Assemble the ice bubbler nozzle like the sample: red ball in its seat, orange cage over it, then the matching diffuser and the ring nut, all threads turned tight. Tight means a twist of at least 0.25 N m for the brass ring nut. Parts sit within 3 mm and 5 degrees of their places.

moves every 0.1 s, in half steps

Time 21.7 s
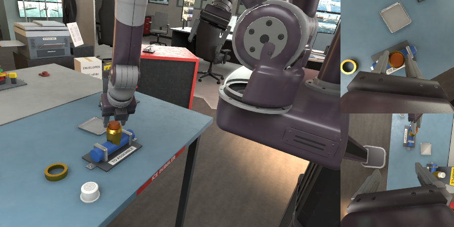C526 R530533459469588465407478528094e578430443 L462593419480586547592500540047e485476383

hold
hold
hold
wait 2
L501488492500498500500
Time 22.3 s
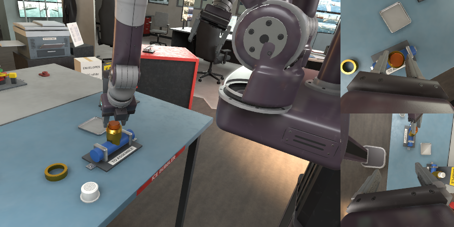C526 R531533459469588465407478528094e578430443 L462593419480586547592500540047e485476383

L498480482500494500521
L497478459498490500500
L496484435498484500500
L493498412498474498500
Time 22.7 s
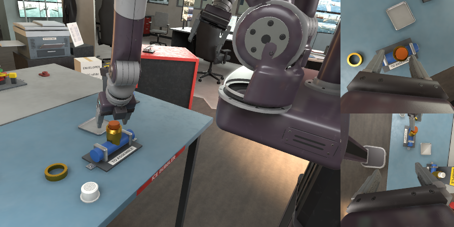C526 R531533459469588465407478528094e578430443 L461590411476586545588500547068e486472378

L491516398496468498500
L491532394496468498500
L492540392496470498500
L492544392496468499500
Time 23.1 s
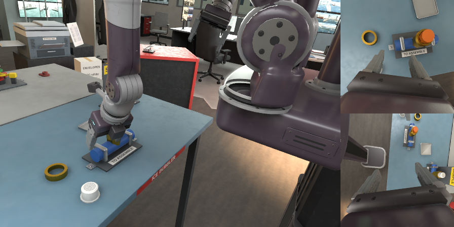C526 R530533459469588465407478528094e578430443 L459595390469588537576499565068e481476366

L493548396496468499500
L496548409496474499500
L498542425496482499500
L498534451498488500500
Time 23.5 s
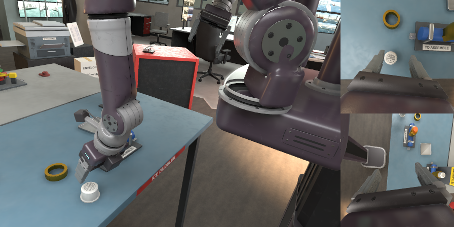C526 R530533458469588465407478528094e578430443 L457605371464588530563499578068e477485353

L500524472498492500500
L502512488
hold
hold
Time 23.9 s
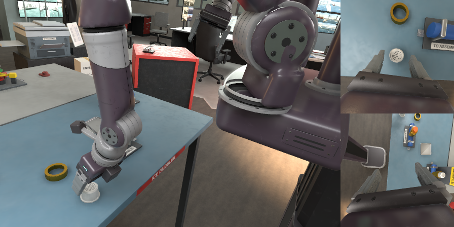C526 R530533459469588465407478528094e578430443 L457608367463589528560500580068e476488350

hold
L502500498
hold
hold
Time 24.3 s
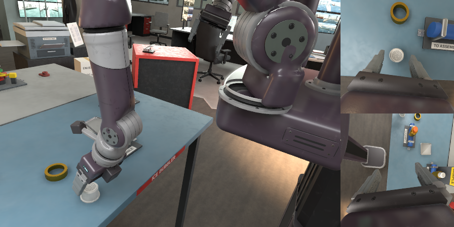C526 R530533458469588465407478528094e578430443 L457609367463589528560500580068e476489350

hold
L500506502
L498514504
L493524505
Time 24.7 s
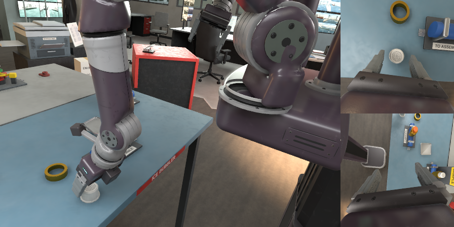C526 R530533459469588465407478528094e578430443 L456611367463589528560500580068e476490350

L491530507
L491528507
L496520503
L500510502
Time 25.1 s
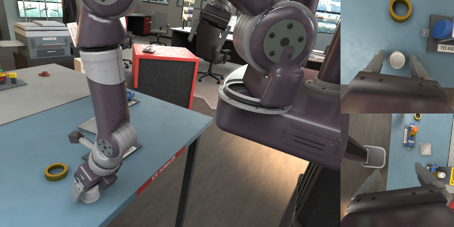C526 R530533459469588465407478528094e578430443 L455617369463589528560500580068e474496352

L502502500
hold
L502498498500500500469
hold
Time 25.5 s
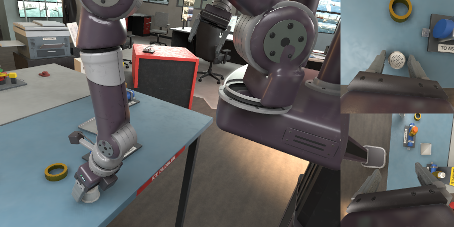C526 R530533459469588465407478528094e578430443 L455617369463589528560500580045e474497352

hold
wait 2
L500498500500500500495
hold
hold
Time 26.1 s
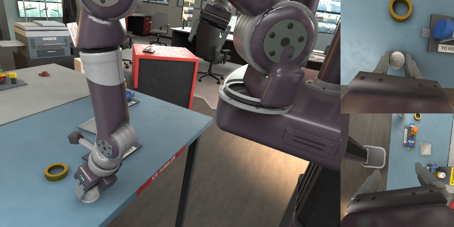C526 R530533459469588465407478528094e578430443 L454617369463589528560500580042e474497352

hold
L503488504500502500500
L506474513500506500500
L511454526500512500500
L513438540500518502500
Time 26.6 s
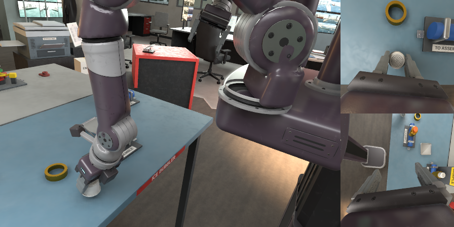C526 R530533458469588465407478528094e578430443 L455612371465589529564500577042e475491354

L517426557500522500500
L519422569502526500500
L522422577502530500500
L525426584502530498500
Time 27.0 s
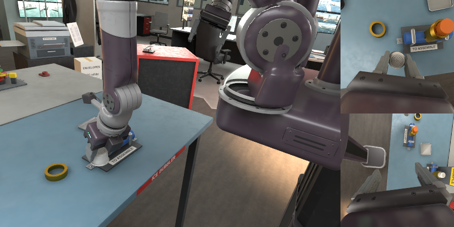C526 R530533459469588465407478528094e578430443 L459596385470589535576501565042e481476363

Re500500498 L525432588500532498500e530438552
L525440586500532500500e528448546
Re498498504 L524456578502528500500e523464541
L520472563502522498500
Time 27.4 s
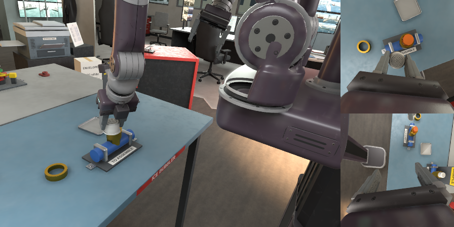C526 R530533459469588465407478528094e578430443 L464584402478589540588501547042e488465373

L514492544502516498500
L509506525502510500500
L505508511
hold
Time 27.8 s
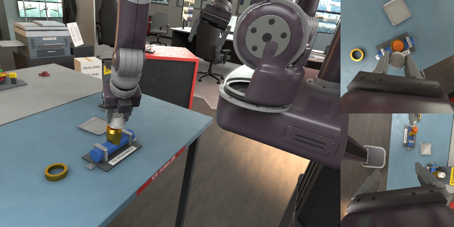C526 R530533459469588465407478528094e578430443 L466584409481589542592500540042e489465377

hold
hold
hold
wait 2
L496500512
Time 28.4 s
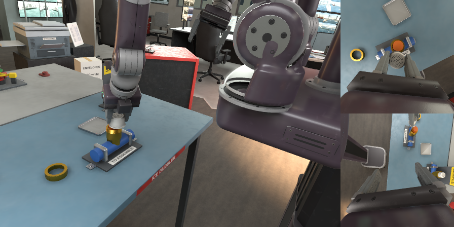C526 R530533459469588465407478528094e578430443 L466584409481589542592500540042e488465377

L491504525
L483506538
L480508544
L485510534
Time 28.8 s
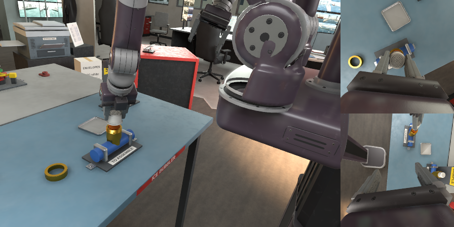C526 R530533459469588465407478528094e578430443 L462586418482589542592500540042e488468382

L494510517
L499506504
hold
L502498498
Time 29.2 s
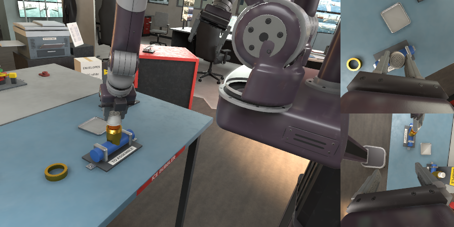C526 R531533459469588465407478528094e578430443 L462587419481589542592500540042e487470383

hold
hold
hold
L500500498
L502502498
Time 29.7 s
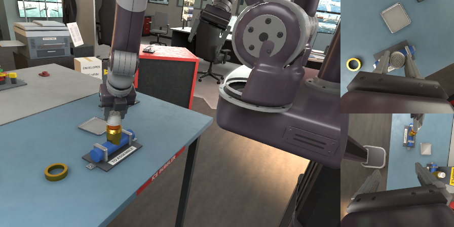C526 R530533459469588465407478528094e578430443 L462587419481589542592500540042e487470383

L502502498
L502502498
L500502498
L500502498
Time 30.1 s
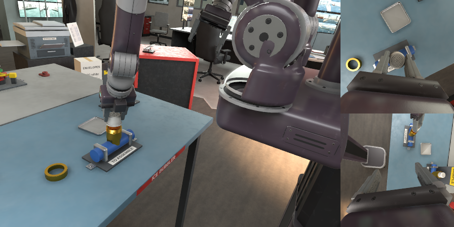C526 R530533459469588465407478528094e578430443 L462588419481589542592500540042e487471384

hold
L502500498
hold
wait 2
L502500500
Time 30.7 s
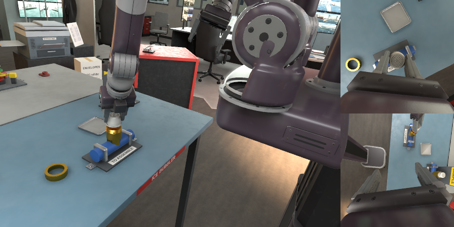C526 R530533459469588465407478528094e578430443 L462589419481589542592500540042e487471384

L502504500
L502508498
L500510498
L500508498
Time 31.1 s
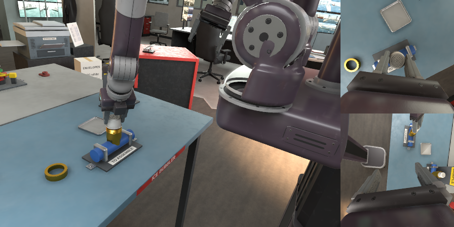C526 R530533459469588465407478528094e578430443 L462591419482589542592500540042e486473384

L502508498
L502506498
hold
hold
hold
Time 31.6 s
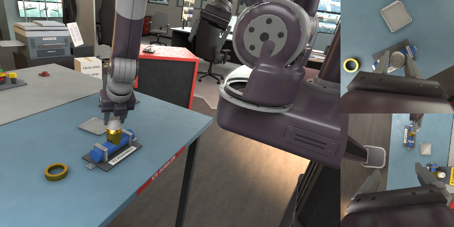C526 R531533459469588465407478528094e578430443 L462591419481589543592500540042e486473384

L502502498500500500514
L502500498
hold
hold
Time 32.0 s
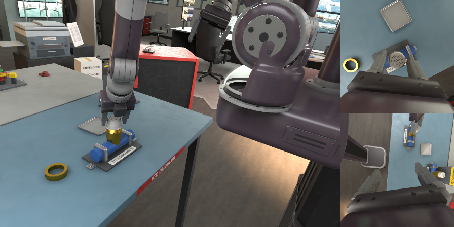C526 R530533459469588465407478528094e578430443 L462592419481589543592500540056e486474384

hold
hold
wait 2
L502488498494502497500
L503474494491504495525
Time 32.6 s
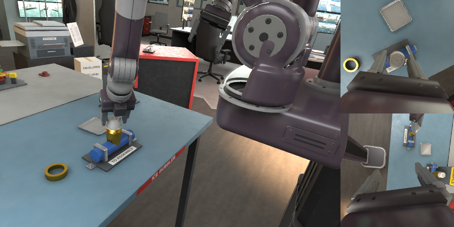C526 R530533459469588465407478528094e578430443 L462591419482589541592500539056e486473384

L499458478485508494500
L496452453479512491500
L490476420477514491500
L481512397477516491500
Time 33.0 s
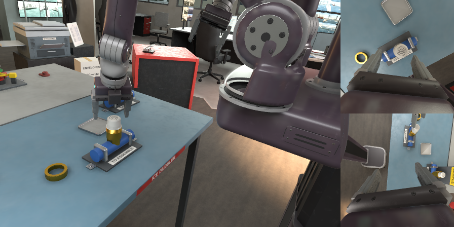C526 R531533459469588465407478528094e578430443 L461583410490595530595500532081e484463381

L467538395481516490500
L457548408483516490500
L452546431485514490500
L447538457485512490500
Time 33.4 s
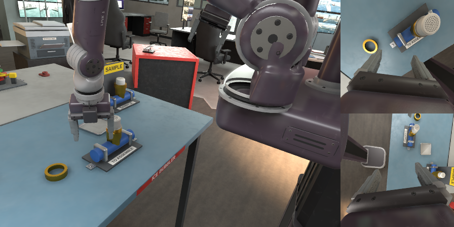C526 R530533458469588465407478528094e578430443 L452592392500598519598496521081e472469373

L446534469485510492500
L433538473482510498500
L416548479481512506500
L419560486483512508500
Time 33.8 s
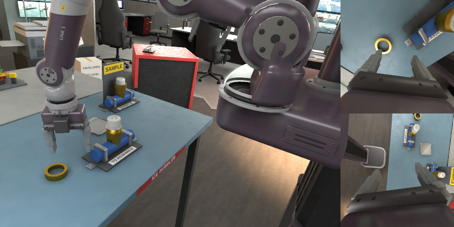C526 R531533459469588465407478528094e578430443 L436601387504600507599496513081e465482372

L441566490487510508500
L469556494491508507500
L490540499496506503500
L500520500
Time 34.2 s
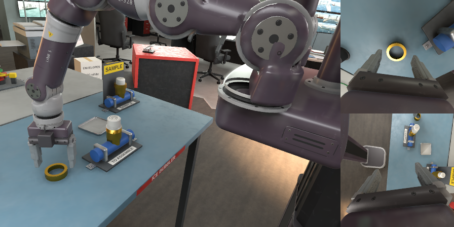C526 R530533459469588465407478528094e578430443 L428612385501600500600499508081e463496373

hold
hold
hold
hold
hold
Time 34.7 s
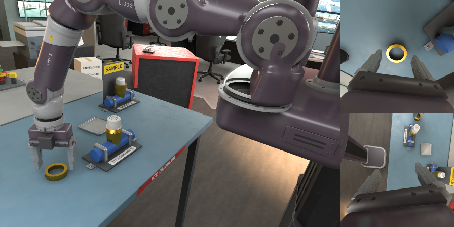C526 R530533459469588465407478528094e578430443 L428613385500600500600500507081e463497373

L502504500
L502512500
L500522500
L500526500
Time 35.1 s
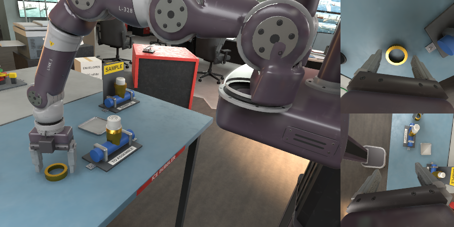C526 R530533459469588465407478528094e578430443 L427617386500600500600500507081e462500373

L500522500
L500516500
L500508500
hold
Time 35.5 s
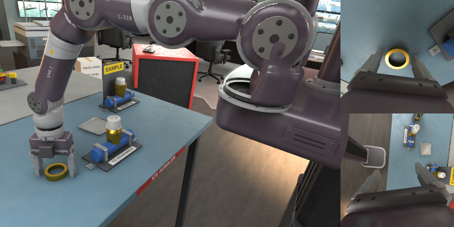C526 R530533459469588465407478528094e578430443 L427620386500600500600500507081e462504373

hold
L502496500500500500469
hold
hold
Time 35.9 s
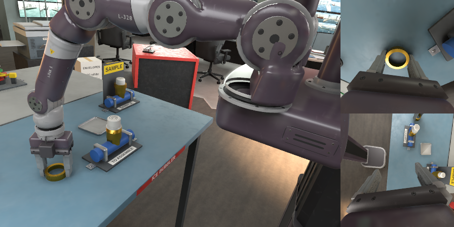C526 R530533459469588465407478528094e578430443 L427620386500600500600500507058e462504373

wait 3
L506488501500498502500
L510474503500496502500
L519450509500492500500
L526430513500486498500
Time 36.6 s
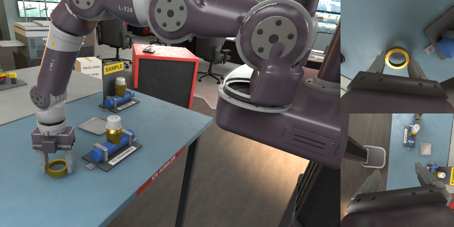C526 R530533459469588465407478528094e578430443 L429615387499600500599501510058e463498374

L538412521500482498500
L545402526500480500500
L553402529500480500500
L558408532498480498500
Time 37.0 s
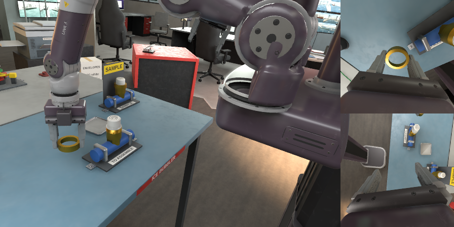C526 R530533459469588465407478528094e578430443 L438596392499600500597501524058e469478378

L568418535499480496500
L574426540500482498500
L583440545500480498500
L587456547500478498500
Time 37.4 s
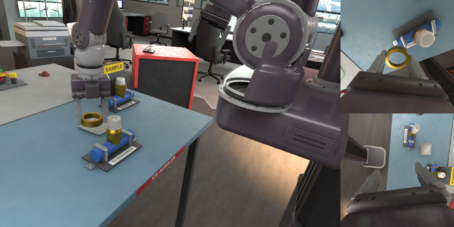C526 R530533459469588465407478528094e578430443 L453581400499600500593501538058e481462383

L583486545500480498500
L570512539500482498500
L545524524500488498500
L525522511500492500500
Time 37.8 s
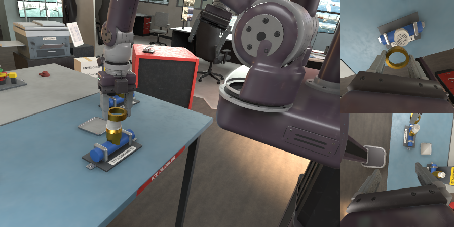C526 R531533459469588465407478528094e578430443 L467581408500600500587500549058e488460390

L510514503
hold
hold
hold
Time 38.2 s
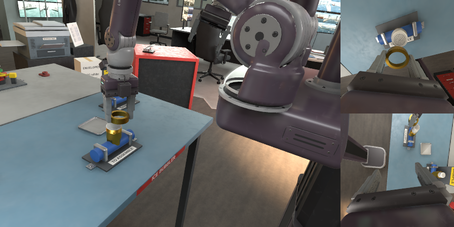C526 R530533459469588465407478528094e578430443 L468583409500600500586500551058e488462391

hold
hold
hold
L495498507
L487498521
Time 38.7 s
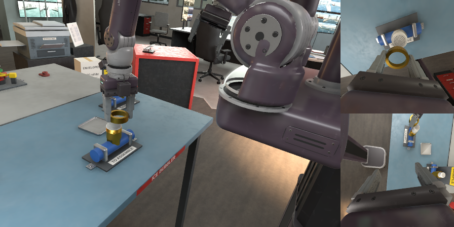C526 R530533459469588465407478528094e578430443 L467583410500600500586500551058e487462392

L480500534
L477504539
L482514530
L490524515
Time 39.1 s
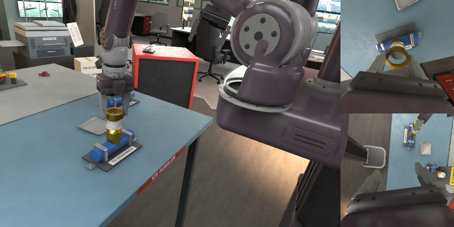C526 R530533459469588465407478528094e578430443 L463586417500600499586500551058e487466395

L498530504502500500500
L500530500
L502526498
L502518498
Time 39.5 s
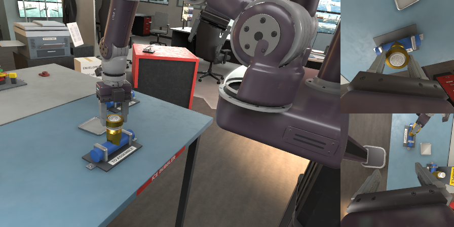C526 R530533459469588465407478528094e578430443 L462592417500600500586500551058e484472397

L502508498
hold
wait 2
L500500498
L500502498
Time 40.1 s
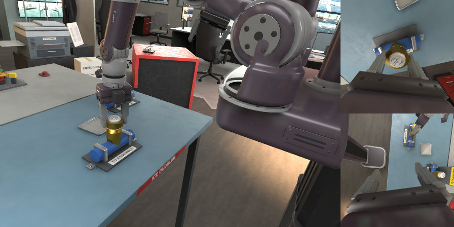C526 R531533459469588465407478528094e578430443 L462593418500600500586500551058e484473397

L502502498
L502502498
L502504498
hold
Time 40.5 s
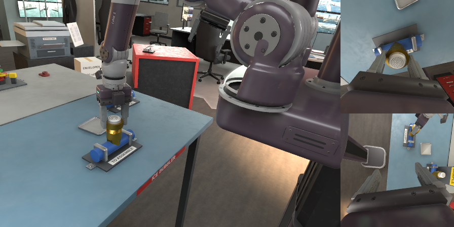C526 R530533459469588465407478528094e578430443 L462594418500600500586500551058e484474397

L502502498
L500502498
L500504498
hold
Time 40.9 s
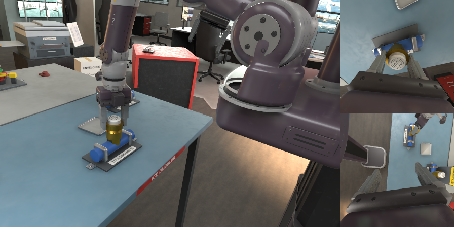C526 R530533459469588465407478528094e578430443 L462595418500600500586500551058e483475398

L502502498
L502502498
L500502498
L500502498
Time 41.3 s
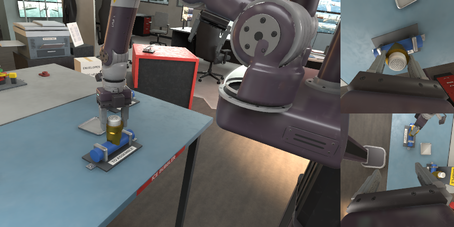C526 R531533459469588465407478528094e578430443 L462596417500600500586500551058e483475398

hold
hold
hold
L502502498500546500500
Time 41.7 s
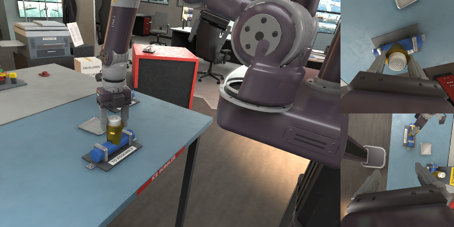C526 R531533459469588465407478528094e578430443 L462596417500600500588500548058e483475398

L502502498500592500500
L502502498500612500500
L502502498500612500500
L502502498500612500500
